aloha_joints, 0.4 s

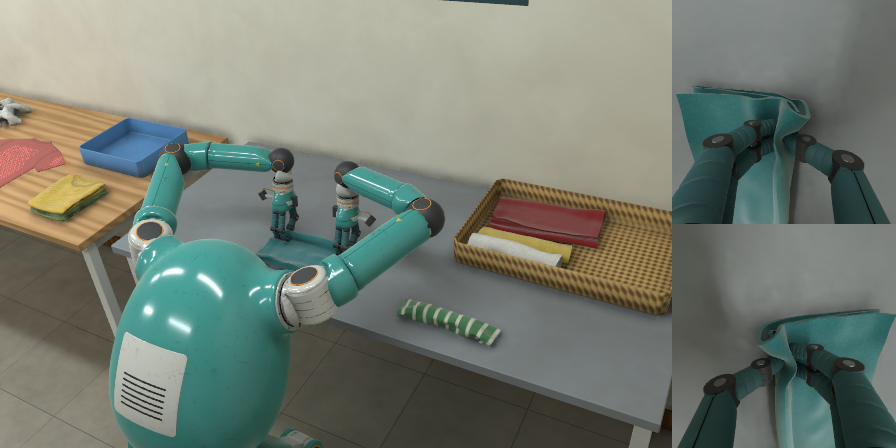R joints 122 58 -79 103 107 -90 -108, 476 -97 25, -14 1 -99, -99 0 14, 3, tips 0 -8 142, 12 12 145, -12 12 145. L joints 125 61 -83 104 -72 88 70, 477 111 26, -13 0 -99, 99 1 -13, 2, tips 0 7 141, 12 -12 144, -12 -12 145. Torso joints 330. Base. Camera -798 -915 1153, 69 46 -56, 50 -86 -10
[2.174, 1.058, -1.449, 1.813, -1.255, 1.528, 1.220, 0.02, 0.000, 0.007, 0.141, 0.012, -0.012, 0.144, -0.012, -0.012, 0.145, 2.124, 1.014, -1.374, 1.794, 1.863, -1.567, -1.893, 0.02, 0.000, -0.008, 0.142, 0.012, 0.012, 0.145, -0.012, 0.012, 0.145, 0.330, 0.000, 0.000, 0.000]

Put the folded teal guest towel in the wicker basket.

[2.212, 1.073, -1.426, 1.823, -1.241, 1.559, 1.225, 0.00, 0.000, -0.007, 0.134, 0.012, 0.002, 0.138, -0.012, 0.003, 0.138, 2.159, 1.029, -1.346, 1.808, 1.875, -1.597, -1.877, 0.00, 0.000, 0.008, 0.133, 0.012, -0.003, 0.138, -0.012, -0.003, 0.139, 0.330, 0.000, 0.000, 0.001]
